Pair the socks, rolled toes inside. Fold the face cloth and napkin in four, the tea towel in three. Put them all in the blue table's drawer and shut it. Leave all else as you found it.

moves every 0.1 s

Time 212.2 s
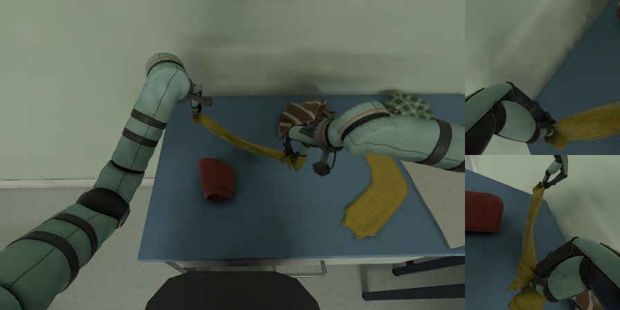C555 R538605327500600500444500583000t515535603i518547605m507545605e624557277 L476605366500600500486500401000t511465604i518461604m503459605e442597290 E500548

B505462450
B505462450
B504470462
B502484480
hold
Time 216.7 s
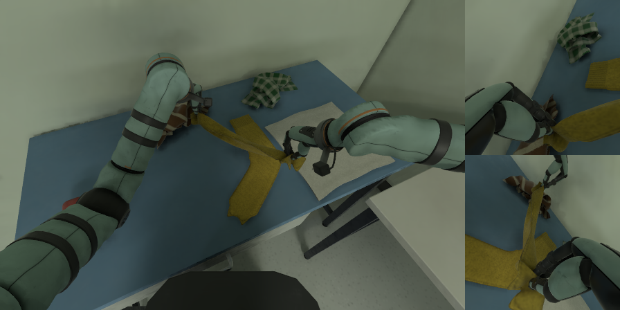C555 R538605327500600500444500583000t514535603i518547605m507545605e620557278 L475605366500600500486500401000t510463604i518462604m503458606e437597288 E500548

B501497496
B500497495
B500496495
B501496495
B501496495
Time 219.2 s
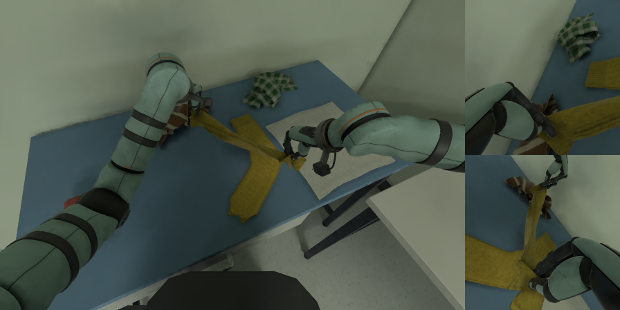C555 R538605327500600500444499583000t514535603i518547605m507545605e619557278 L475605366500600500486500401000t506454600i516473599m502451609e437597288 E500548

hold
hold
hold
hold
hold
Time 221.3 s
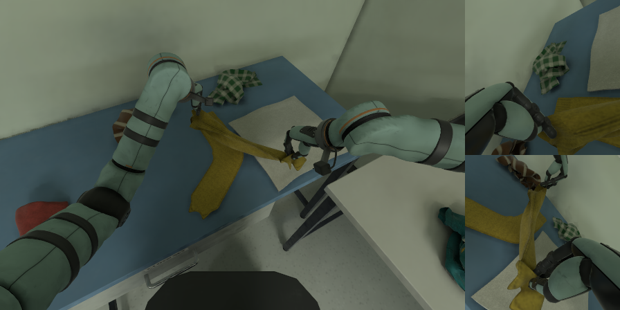C555 R539605327500600500444500583000t514535603i518547605m507545605e618557278 L476606366500600500486500401000t506454600i516474598m502451609e435597286 E500548

B516463466
B511475476
B504490490
hold
hold
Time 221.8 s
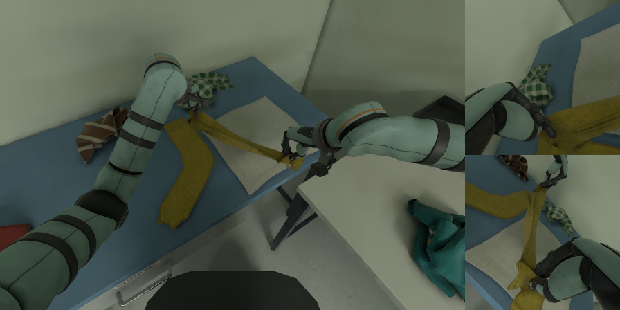C555 R537605326500600501444499583000t514535603i518547605m507545605e619557279 L474605365500600500486500401000t506454600i516474598m502451609e437598288 E500548

hold
hold
hold
hold
hold
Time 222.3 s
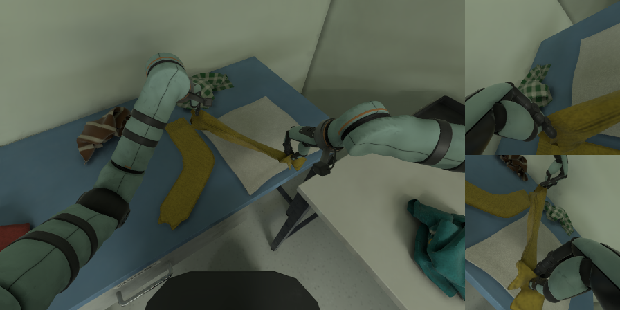C555 R537605327499600500444499583000t514535603i518547605m507545605e618557278 L475605366499600500486500401000t506454600i516474598m502451609e436597288 E500548

hold
hold
hold
hold
hold
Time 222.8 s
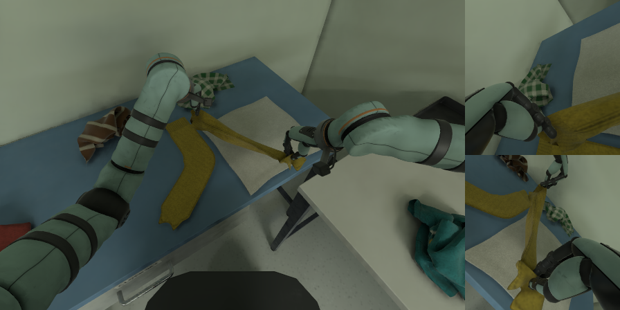C555 R538605327500600500444499583000t514535603i518547605m507545605e619557278 L475605366500600500486500401000t506454600i516474597m502451609e437597288 E500548

hold
hold
hold
hold
hold
hold
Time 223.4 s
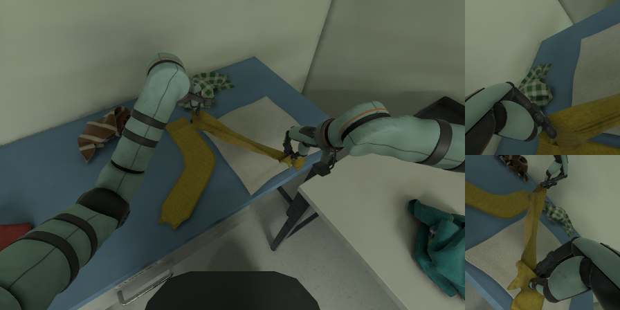C555 R538605327500600500444499583000t514535603i518547605m507545605e619557278 L475605366500600500486500401000t506454600i516474597m502451609e437597288 E500548

R495498497500502500500 L500498502500503500500
R491497494500505500500 L501497506500506500500
R485497491500508499500 L502496511500509500500
R480497489500511499500 L503496515501512499500
R477496488500513500500 L503497516501513499500
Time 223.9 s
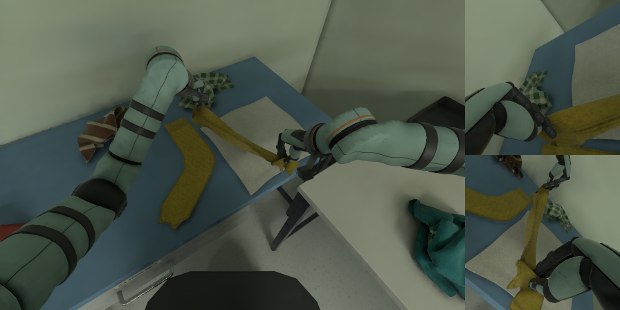C555 R532605323500600500455500589000t514535603i518547605m507545605e614560283 L476605371500600500473500404000t506454600i516474597m502451609e435593292 E500548

R476496488500514500500 L503496515500514500500
R476497487500513500500 L503496514500514499500
R475497487500513499500 L503497512501514499500
R475498488500513499500 L503498510501513500500
R475498489500514500500 L502498508501513500500
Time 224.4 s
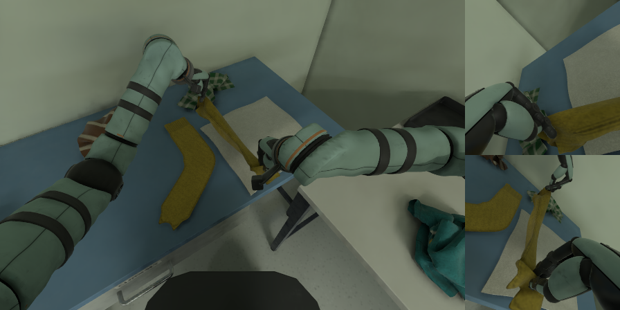C555 R519604317501600500479500598000t514535603i518547605m507545605e598563296 L478604379500600500449500414000t507454600i516474597m502451609e436585298 E500548

R475499490500514500500 L502498507501513499500
R475499491500514500500 L502499505500513499500
R474500492500515500500 L502499504500513500500
R474500493500515500500 L502499504501512500500
R475500494500514500500 L501500503501512500500
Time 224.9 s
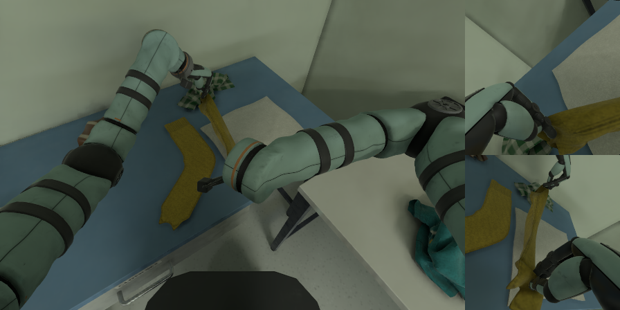C555 R505604313501600500506500600000t514535603i518546605m507545605e575558306 L480604382500600500429501430000t507454600i516474597m502451609e437579301 E500548

R474501494500513500500 L501501502500511500500
R473502493500511500500e453453509 L501502502500509500500
R474502493500509501500e441416501 L500501503500507500500
R476502496500505501500e449432493 L496504502500504500500
R477504497500502500500e462472491 L492506500
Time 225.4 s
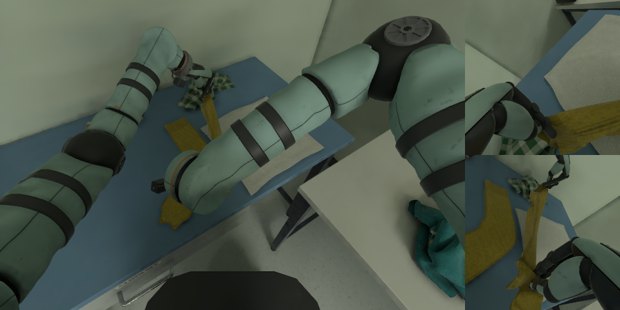C555 R492607311501600501524499597000t513535603i518546605m507545605e547530308 L480606385501600500419500441000t507453600i516474597m502451609e440574304 E500548

R479508496e475498495 L487510497
R482511497 L482512496
R483514496 L480513495
R484514496 L480514495
R484514496 L480515494
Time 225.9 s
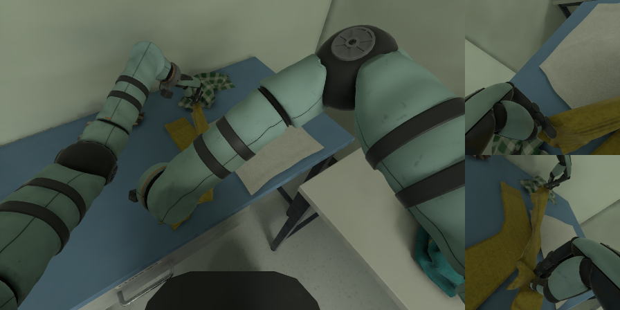C555 R480614309501600500525500597000t513535603i518546605m507545605e535534306 L470615383501600500419501442000t507453600i516474597m502451609e434579301 E500548

R483515496 L481515495
R482516496 L482515495
R483517496 L482516495
R483517496 L482517496
R483517496e491528494 L483517496
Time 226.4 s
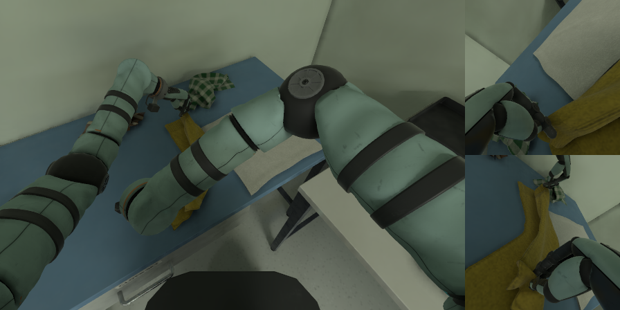C555 R471623308501600500525500597000t513535603i518546605m507545605e525544302 L460623382501600500419501442000t507453600i516474597m502451609e429583298 E500548

R485517496e496534495 L485517496
R487516497e497533494 L487516497
R490513498e498526494 L490512497
R494508498e499518495 L494507497
R498503498 L497503497
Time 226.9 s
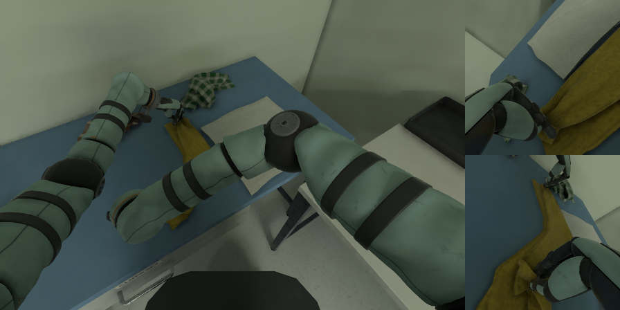C555 R463632307501600500525500597000t513535603i518546605m507545605e523558299 L452632381501600500419501442000t507453600i516474597m502451609e428585297 E500548

L500499498
hold
R501499499500500501500
hold
hold
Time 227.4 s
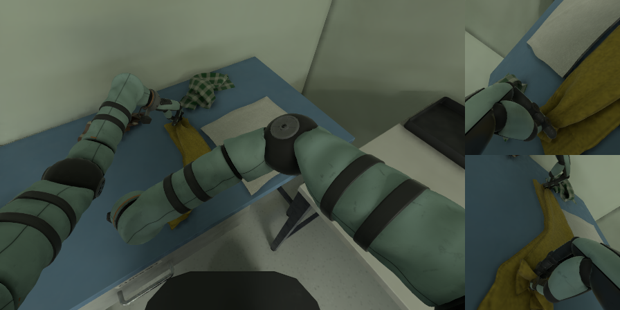C555 R462633307500600500525500597000t514535603i518546605m507545605e523559299 L452633381501600500419500442000t507453600i516474597m502451609e428585297 E500548

hold
R502498499 L502498498
R503498499 L503498498
hold
hold
R501499498500499500500
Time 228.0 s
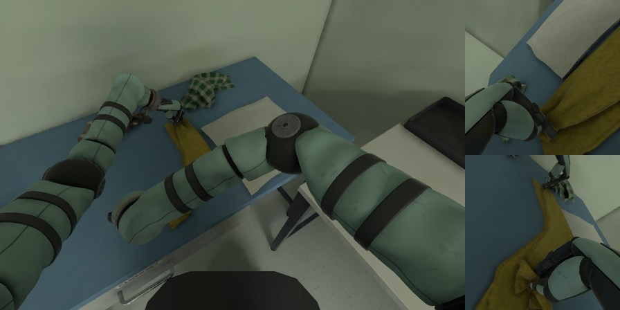C555 R463633307500600500525500597000t514535603i518546605m507545605e523559299 L452633381501600500419500442000t507453600i516474597m502451609e428585297 E500548

R500499497t503527485i498481490m497491494e503508500 L500498498t509483489i500502498m502517490
R500499497500498500500t501506496i499497497m496503498e505512500 L499498497t507506501i502484506m501502495
R501499497t499486501i500512500m497514500e505510499 Lt504527505i502467508m500488498
R501499496500498500500t499482501i500515500m498516500e504509499 L500498498t503531506i502468506m498488496
R500499496t500479502i500516501m499513501e504509499 L500498498t504534505i501475504m499488497
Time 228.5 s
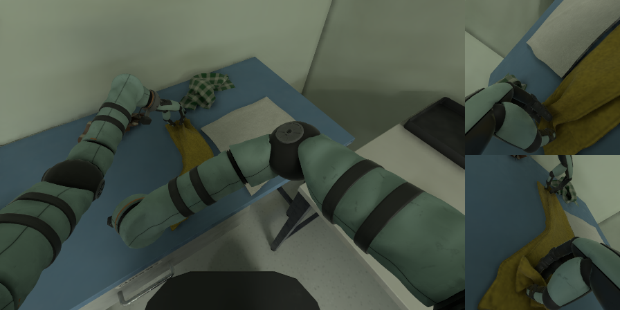C555 R463633305501600500522500598017t513526603i518555605m504557605e525563299 L452633380501600500419501442012t511470603i518449605m504441606e427585296 E500548

R500499497501498500500t500490501i500507500m499506500e503510499 Lt502516501i500488500m499495498
R500499497501498500500m500501500e504509499 L499498498t501505500m500499500
R500499497500498500500t500501500i500499500e504509499
R500499496500498500500e504509498 L500498497
R500499496e504509498 L500498497t500499500
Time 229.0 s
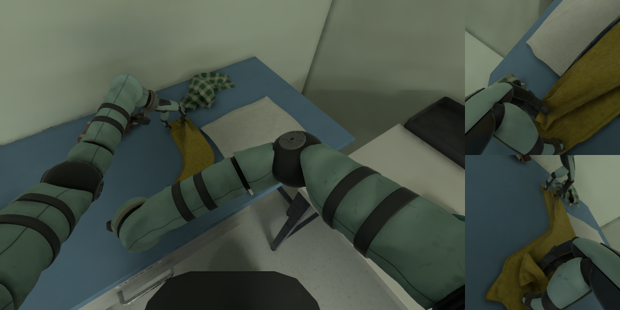C555 R462633304501600500518500598033t513517604i518562605m504562605e527568298 L451633380501600500419501442036t513485604i518437605m504436605e427586296 E500548

R500499497500499501500e504509498
L500499498
R501499498500499500500
hold
R501498499
hold
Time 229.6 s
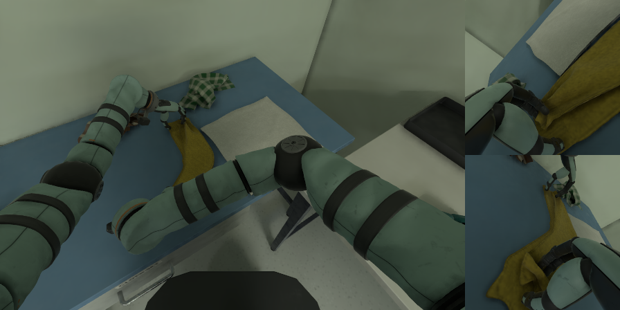C555 R462634304500600500516500599032t513517604i518562605m504562605e528570298 L451634380501600500419501442035t513485604i518437605m504436605e427586296 E500548

hold
R501493499500499500500 L501492498
R501487499500496500500 L501486497500498500500
R503481500500493500500 L501480496501496501500
R505476501501490500500 L501476495500495501500
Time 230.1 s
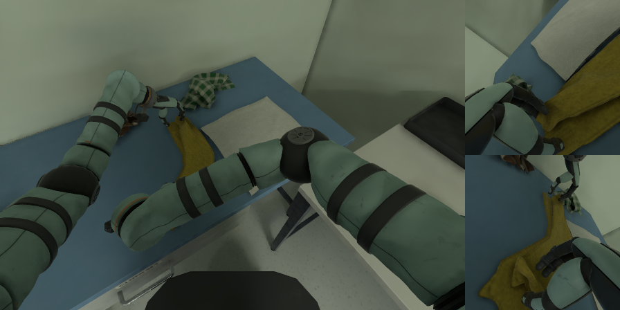C555 R463628304500600500508500600032t513517604i518562605m504562605e530567300 L451627379500600501421500438035t513485604i518437605m504436605e425587294 E500548

R507478502501487500500 L501479492500494500500
R511484504501486500500 L501484488500493500500
R514486505503486501500 L502487484500494500500
R517488506504487501500 L503489481500494499500
R519490507504487500500 L502490478500494499500
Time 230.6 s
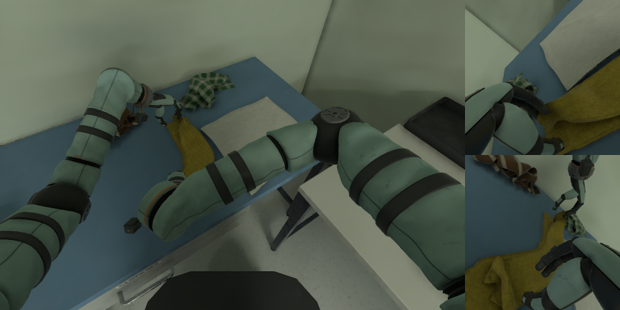C555 R469620307499600505482494598032t513517604i518562605m504562605e542562305 L451620371500600501430501429035t513484604i518437605m504436605e419593288 E500548

R520491507505487501500 L502491476500495500500
R521492507506487502500 L503493475499495500500
R522493507506487502500 L503494475499495500500
R522494507505487502500 L503494474500495500500
R521494506505487502500 L503495473500494500500
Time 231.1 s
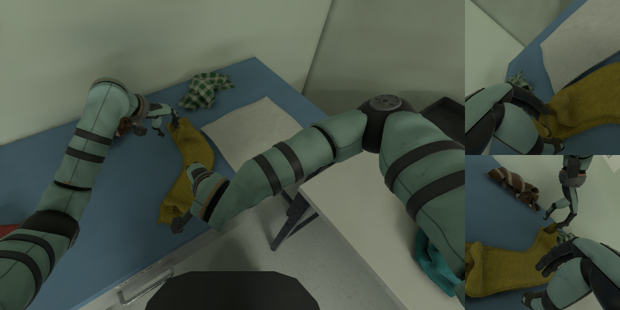C555 R480616312493599515458483589032t513517604i518562605m504562605e560559308 L452617358500600501438501422035t513484604i518437605m504437605e414600278 E500548

R520495505505487502500 L504496473499494500500
R519497505505487503500 L504497473499495500500e498511484
R517498504505488504500 L504497473499495500500
R516498503505488504500e529492495 L504498473499495500500
R515498502505487504500e529491494 L504500473499495500500
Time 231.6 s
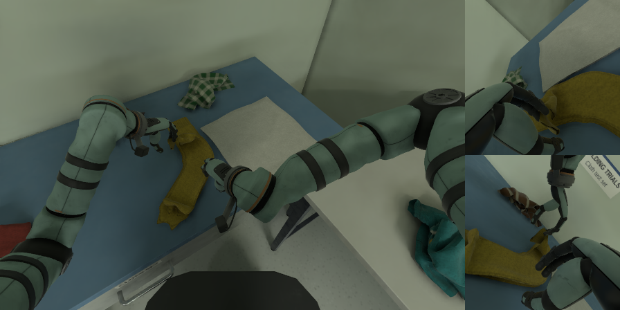C555 R489615315482596522439472574032t513517604i518562605m504562605e578555307 L454616343500600501446500416035t513484604i518437605m504437605e411606268 E500548

R515499502505487505500e529494492 L504501472500495500500
R515500501505487505500 L505501471500495500500
R514500500505487505500 L506502470499495500500
R514500500504488506500 L506503470499495500500
R513500500504488506500 L506504470500495499500e504510476
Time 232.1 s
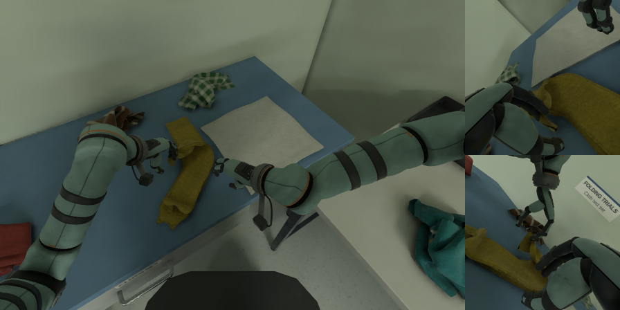C555 R496615316469592525428460556032t513517604i518562605m504562605e594553301 L456618328500600501454500411035t513484604i518437605m504437605e410611256 E500548

R512500499504488506500 L505505470500495500500e506510475
R512500498504489506500 L505505470499495500500
R511501498503490506500 L506506471499495500500
R509501498503491506500 L505506474500496500500
R507501498502493505500 L504504480500497500500
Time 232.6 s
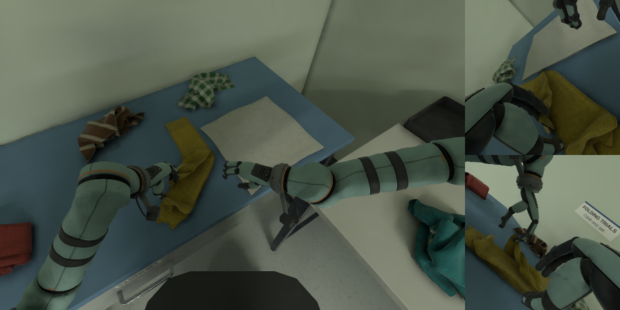C555 R502616315453585523423448536032t513517604i518562605m504562605e606558292 L459622312500600501464501407035t513484604i518437605m504437605e412616242 E500548

R504501498501495504500 L503503486
L501501492
R500499500
hold
L500499500
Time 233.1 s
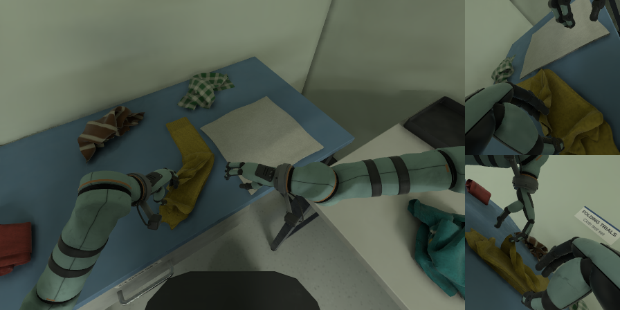C555 R503616315450584522423446534032t513517604i518562605m504562605e608561289 L460622309500600501464501407035t513484604i518437605m504437605e412617238 E500548

hold
hold
L499499499
R499499498 L499500500
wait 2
R500498499
hold
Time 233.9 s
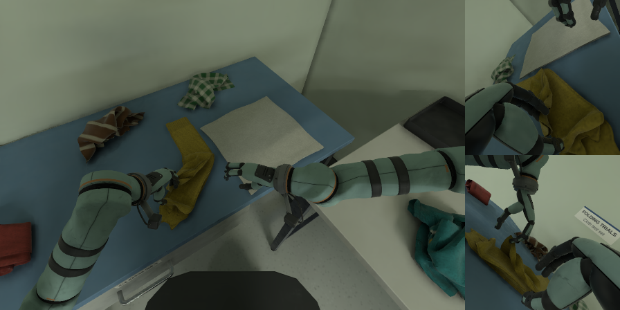C555 R502616315450584522423445534032t513517604i518562605m504562605e608562289 L460623310500600501464501407035t513484604i518437605m504437605e412617238 E500548

L500497501
L499494504500501500500
L499491509500502500500
L499488514500503500500
L499486518500504500500
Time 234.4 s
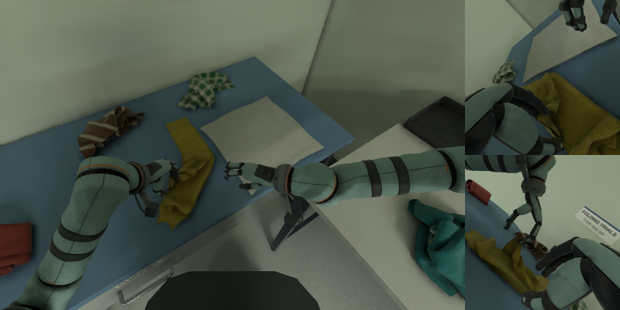C555 R502616315450584522423445534032t513517604i518562605m504562605e608562289 L459619315500600500461500408035t513484604i518437605m504437605e412616244 E500548

L498485520500504500500
L498486521500504500500
L498487522500505500500e501492525
L497487522500505500500
L497488523501505500500
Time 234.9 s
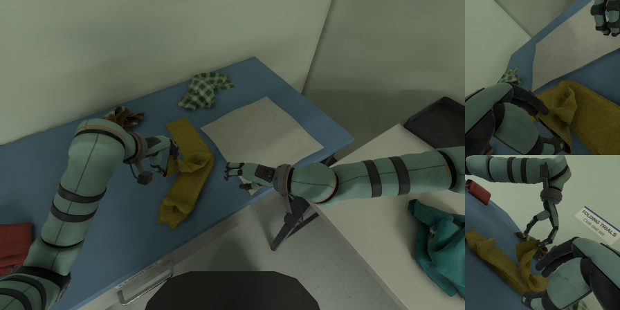C555 R502616315450584522423445534032t513517604i518562605m504562605e608561289 L458612327500600499453500412035t513484604i518437605m504437605e411611259 E500548

L497490523501505500500
L497491523500505500500
L497493524500506500500
L496494524501506500500e505492518
L496496523501506500500e506493516
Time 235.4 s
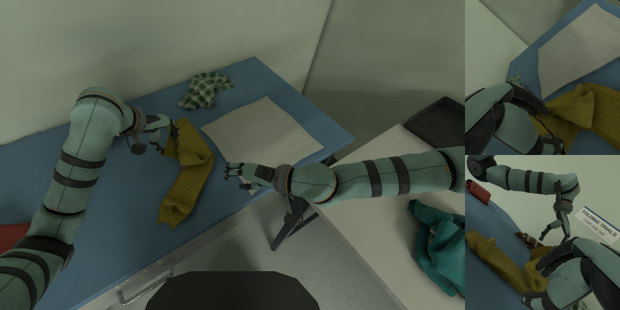C555 R502616314450584522423446534032t513517604i518562605m504562605e608561289 L456609340500600499444499417035t513484604i518437605m504437605e411605270 E500548

L496498523501506500500e505492516
L496500524501506500500e505491515
L496502524501506500500e507492515
L495504523501506500500
L495507522500507500500
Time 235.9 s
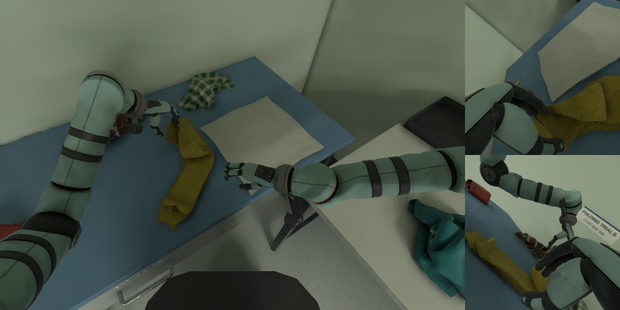C555 R502616314450584522423446534032t513517604i518562605m504562605e608561289 L454611354500600499434500425035t513484604i518437605m504437605e414601278 E500548

L495509522501507500500
L495510521501506500500
L495510520501506501500
L495511520501506501500
L495512520501505500500
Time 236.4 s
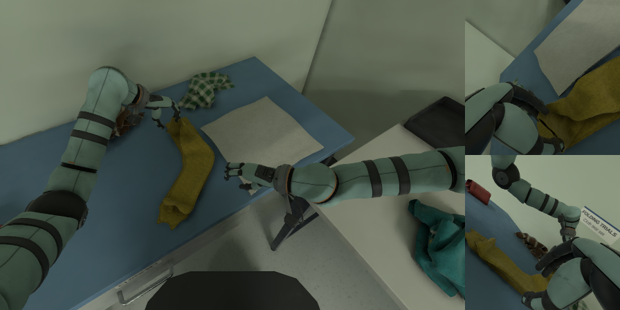C555 R502616314450584522423446534032t513517604i518562605m504562605e608561289 L451618367500600499424500434035t513484604i518437605m504437605e417595285 E500548

L493513519501504500500
L492513518500504500500
L492514517500504500500
L493515516501503501500
L494516514501503501500
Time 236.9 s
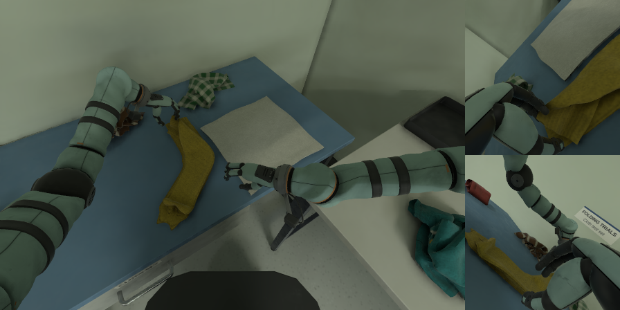C555 R502616314450584522423446534032t513517604i518562605m504562605e608561289 L447627378500600499420499440035t513484604i518437605m504437605e422588293 E500548

L494514510
L495510507501501500500
L497505503
hold
hold
hold
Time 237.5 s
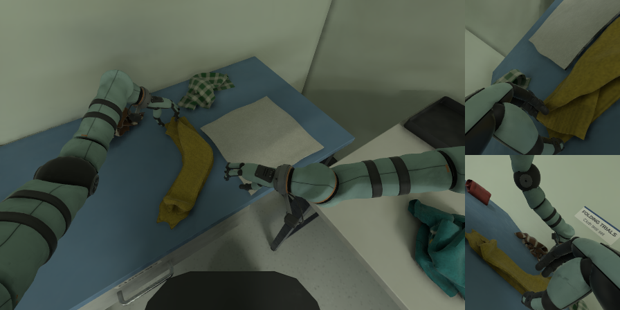C555 R502616314450584522423445534032t513517604i518562605m504562605e608561289 L445631381500600500419500442035t513484604i518437605m504437605e425584297 E500548

hold
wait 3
L500495498
L502491498
L503488499
L504485499
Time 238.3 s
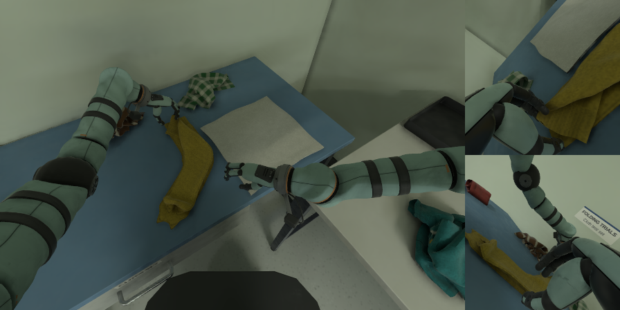C555 R502616314450584522423445534032t513517604i518562605m504562605e608561289 L446629381500600500419500442035t513484604i518437605m504437605e424584297 E500548

L505483498
L506482496
L506482495
L506483495
L506484494
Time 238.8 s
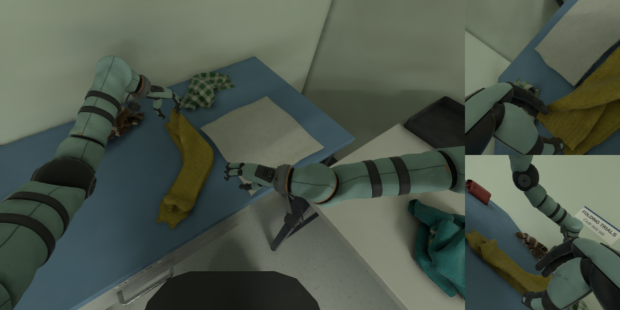C555 R502616314450584522423445534032t513517604i518562605m504562605e608561289 L449620380500600500419500442035t513484604i518437605m504437605e423584296 E500548

L506485494
L504489495
L503492495
hold
hold
